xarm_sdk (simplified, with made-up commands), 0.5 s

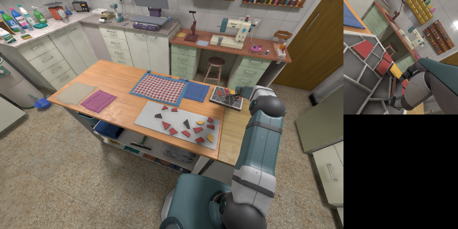R 835 -53 44, 21 -14 -97, 98 8 20, 26, tips 14 18 125, 16 75 125, 6 43 69. Base. Head 19 53. Camera 11 197 733, 57 20 -80, 33 -94 0
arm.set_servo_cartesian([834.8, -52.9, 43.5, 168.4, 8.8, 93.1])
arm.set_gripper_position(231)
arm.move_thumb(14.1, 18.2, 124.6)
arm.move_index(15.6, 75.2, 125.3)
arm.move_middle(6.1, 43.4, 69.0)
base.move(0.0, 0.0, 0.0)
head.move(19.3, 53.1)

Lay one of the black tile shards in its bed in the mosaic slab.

arm.set_servo_cartesian([834.3, -52.7, 43.4, 168.3, 8.8, 93.1])
arm.set_gripper_position(239)
arm.move_thumb(14.1, 17.0, 124.7)
arm.move_index(15.5, 76.4, 125.5)
